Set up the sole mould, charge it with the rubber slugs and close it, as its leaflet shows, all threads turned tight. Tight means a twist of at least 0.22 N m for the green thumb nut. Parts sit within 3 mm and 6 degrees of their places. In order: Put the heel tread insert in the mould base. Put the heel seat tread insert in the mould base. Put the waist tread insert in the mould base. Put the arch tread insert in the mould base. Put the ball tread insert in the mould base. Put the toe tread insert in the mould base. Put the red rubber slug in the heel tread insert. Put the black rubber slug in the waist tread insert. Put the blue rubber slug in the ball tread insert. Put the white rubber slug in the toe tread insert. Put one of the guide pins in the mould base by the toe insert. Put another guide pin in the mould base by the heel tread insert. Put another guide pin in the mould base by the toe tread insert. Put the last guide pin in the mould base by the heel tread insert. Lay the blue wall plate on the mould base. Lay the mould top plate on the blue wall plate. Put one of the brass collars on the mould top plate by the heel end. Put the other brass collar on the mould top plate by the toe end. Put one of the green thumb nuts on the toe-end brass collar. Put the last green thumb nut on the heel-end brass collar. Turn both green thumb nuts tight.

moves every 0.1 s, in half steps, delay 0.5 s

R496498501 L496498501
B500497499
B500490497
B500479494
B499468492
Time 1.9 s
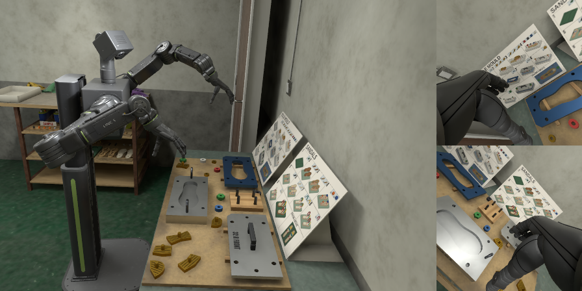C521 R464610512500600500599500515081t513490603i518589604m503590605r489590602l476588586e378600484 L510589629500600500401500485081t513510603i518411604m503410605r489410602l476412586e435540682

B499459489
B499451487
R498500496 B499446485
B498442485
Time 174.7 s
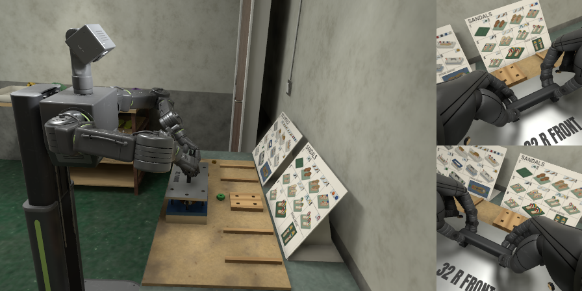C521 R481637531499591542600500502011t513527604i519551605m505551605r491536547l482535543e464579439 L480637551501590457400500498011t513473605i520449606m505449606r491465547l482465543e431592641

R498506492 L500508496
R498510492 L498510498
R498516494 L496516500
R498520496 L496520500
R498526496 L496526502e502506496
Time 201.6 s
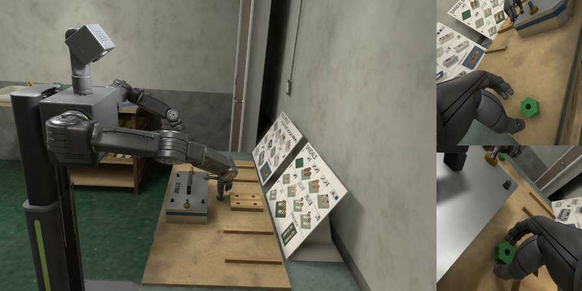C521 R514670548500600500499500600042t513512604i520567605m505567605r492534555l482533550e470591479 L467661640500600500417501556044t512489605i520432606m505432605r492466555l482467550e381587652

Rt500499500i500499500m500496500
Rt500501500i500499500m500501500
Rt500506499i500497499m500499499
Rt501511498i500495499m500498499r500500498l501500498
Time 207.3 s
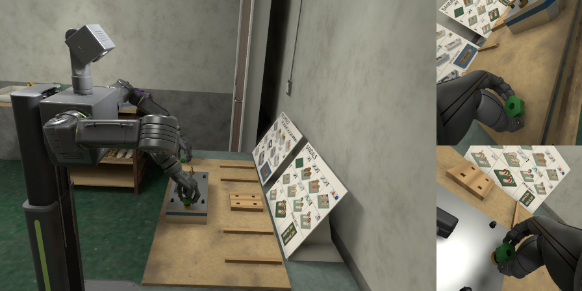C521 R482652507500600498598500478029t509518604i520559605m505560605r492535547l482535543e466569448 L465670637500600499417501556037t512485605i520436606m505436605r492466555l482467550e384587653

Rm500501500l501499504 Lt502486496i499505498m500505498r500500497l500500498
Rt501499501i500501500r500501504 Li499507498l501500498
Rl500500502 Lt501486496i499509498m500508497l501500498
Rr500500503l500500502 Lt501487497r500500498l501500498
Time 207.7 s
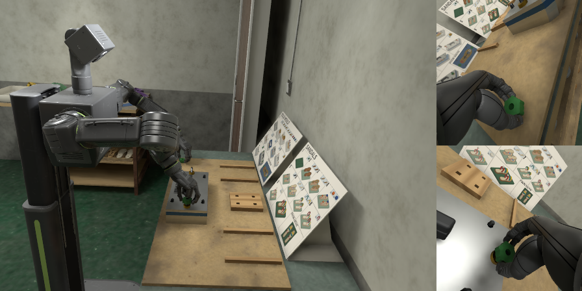C521 R482652506500600497597500477035t511515604i520562605m505563605r492535548l481534544e466568449 L464670637500600499417500556029t512482605i520441606m505441606r492466555l482467550e384587653

Lr500500498
Lt501486497i499508498m499507498r500500498l500500498
Rr500500501
Lr500500498l500500498
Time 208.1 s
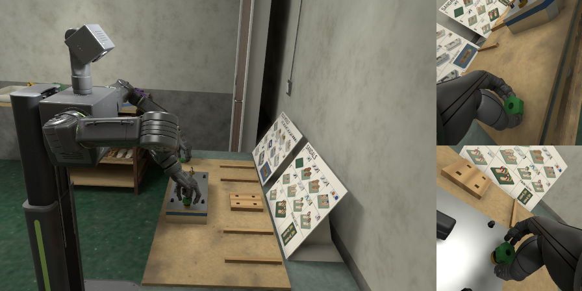C521 R482652507500600497597500477043t512511604i520566605m505567605r492534552l482532548e466568449 L464670637500600499417500556027t513480605i520441605m506440606r492466553l482467548e384587653

L500488492500496500500
L502472484500490500500
L507458464500476502500i500507499r500499498l500499499
L511450440502458502500
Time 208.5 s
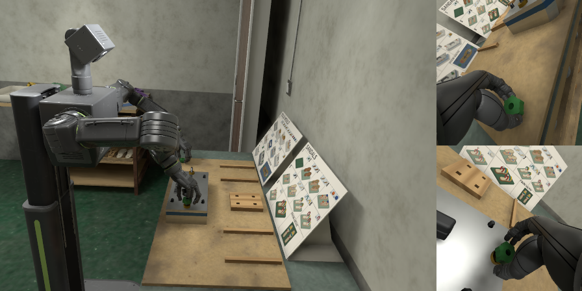C521 R482651507500600497597500477043t512511605i520567605m505567605r492534555l482532550e466568449 L464670637500600499417500556027t512481605i520442605m506441605r492467551l482467546e384587653

L515446416502442502500
L522444400500432500500
L526442392500426496500
L530442386500420496500r500499499l500499499
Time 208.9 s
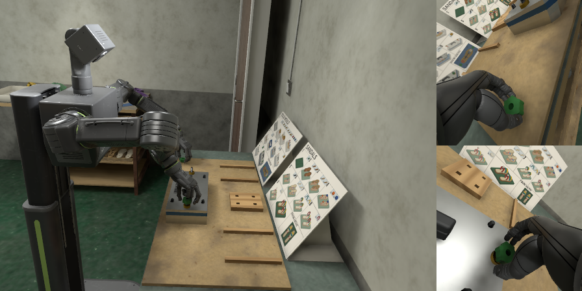C521 R482652507500600497597500477043t512511605i520567605m505567605r492534555l482532550e466568449 L465669636500600499416500555027t512481605i520442605m505441605r492467549l482467544e383587652

L532440383500416496500
L534442379500412494500
L532446377500414494500e701476471
Re500498502 L524456388498426496500e709436447
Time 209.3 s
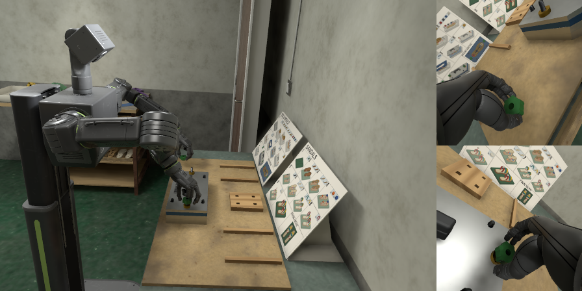C521 R482651506500600497597499477043t512511605i520567605m505567605r492534555l482532550e466568449 L467661624497600500405498530027t512481605i521442606m505441605r492466548l482466544e381585652

L518468410500442498500e693394421
L513474434502452500500e662370407
L511476448504456500500e634372392
L511476448502456500500e614388380
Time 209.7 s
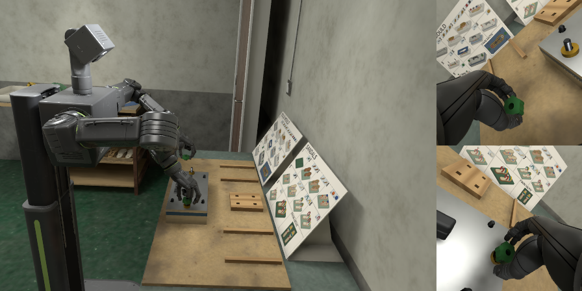C521 R482651507500600497597499477043t512511605i520567605m505567605r492534555l482532550e466568449 L472652606498600500401498485027t512481605i521442606m505441605r492465547l482465543e397585653

L513478440502456500500e600406372
L513482446500464500500e574434393
L507488464500476500500e541464435
Le517484470
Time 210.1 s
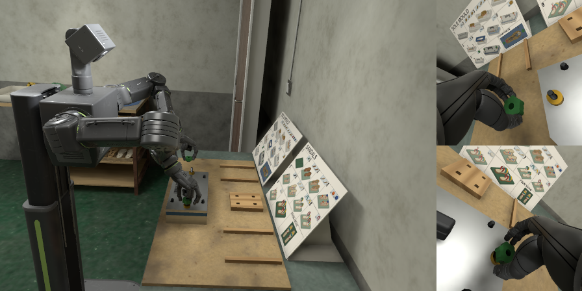C521 R482652506500600497597500477043t512511605i520567605m505567605r492534555l482532550e466568449 L476646589500600499413500451027t512481605i521442606m505441605r492465547l482465543e429572643

hold
hold
hold
hold
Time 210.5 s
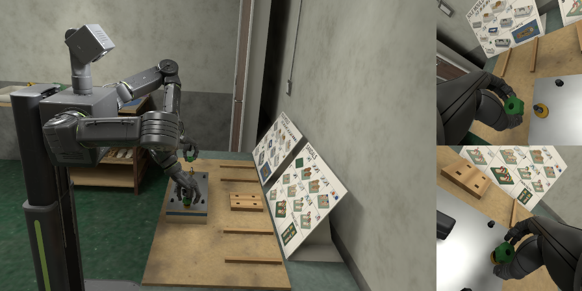C521 R482652506500600497597499477043t512511605i520567605m505567605r492534555l482532550e466568449 L478643580501600500428500431027t512481605i521442606m505441605r492465547l482465543e446556624

hold
L498500500t502486497i498508498r499499500
hold
L498500500
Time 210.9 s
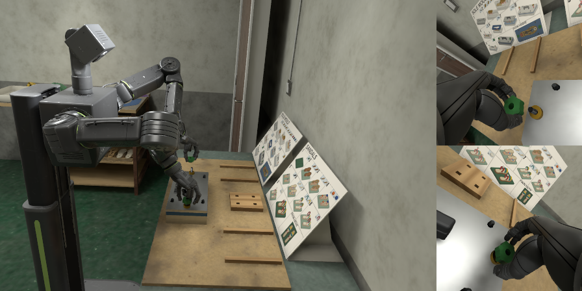C521 R482651506500600497597499477043t512511605i520567605m505567605r492534555l482532550e466568449 L478642578501600500431500428027t512481605i521442606m505441605r492465547l482465543e448553620

hold
hold
L504506490
L508512484e518498474
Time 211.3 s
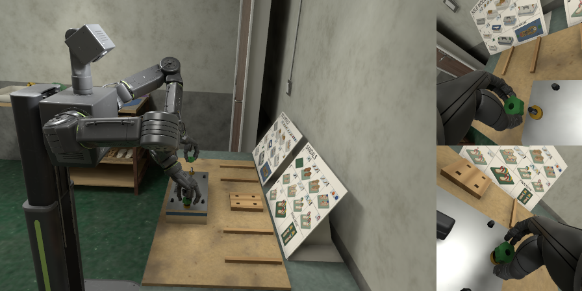C521 R482652506500600497597500477043t512511605i520567605m505567605r492534555l482532550e466568449 L479642578501600500431500428027t512481605i520442606m505441605r492465547l482465543e448553620

L510520482e525498462
L508524484e525498462
L504528490e520506472
L500528496
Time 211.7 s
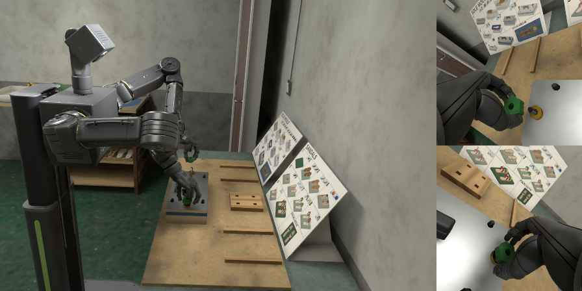C521 R482652506500600497597500477043t512511605i520567605m505567605r492534555l482532550e466568449 L479642578501600500431500428027t513481605i519442606m505441605r491464547l482465543e448554620

L498528500
L498526500500506500500
L498518500500530500500
L498510498500558500500e479508538
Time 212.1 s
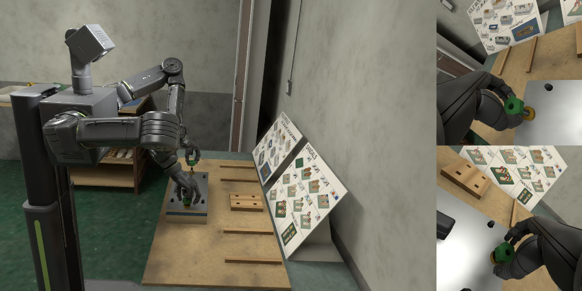C521 R482652506500600497597500477043t512511605i520567605m505567605r492534555l482532550e466568449 L480646576500600500431500428027t513481605i519442606m505441605r491464547l482465543e451553615

L498502500500578500500e461512565
L498498500500588500500e445526585
L498498498500590500500t500486497m500505499e432538597
L498498498500586498500t500489498i500506499m500504499e428542591
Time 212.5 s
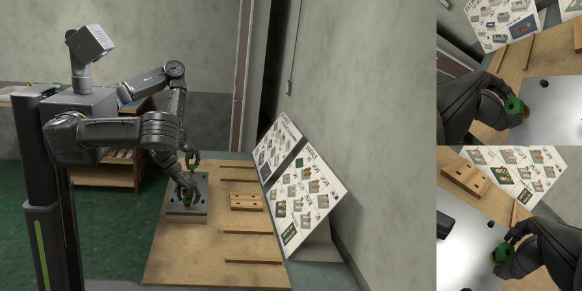C521 R482651506500600497597500477043t512511605i520567605m505567605r492534555l482532550e466568449 L481651575500600500430500429027t513481605i519442606m505441605r491464547l482465543e454556613

L498498498500562498500t500496500i500502500m500501500
L498498500500536498500t500501500i500499500m500499500
Lt500501500i500499500
Lt499502500i500498500m500498500
